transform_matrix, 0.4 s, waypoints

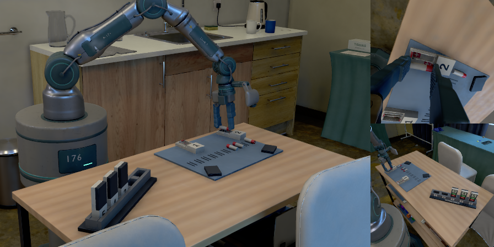R 279 603 50, 16 6 -98, 91 36 17, 48. Base. Camera 1773 -577 697, -80 51 -32, 53 84 2
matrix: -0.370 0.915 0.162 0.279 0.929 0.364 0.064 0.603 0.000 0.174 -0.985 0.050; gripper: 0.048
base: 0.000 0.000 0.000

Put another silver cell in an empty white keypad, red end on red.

matrix: -0.370 0.915 0.161 0.279 0.929 0.364 0.063 0.604 -0.001 0.173 -0.985 0.040; gripper: 0.051
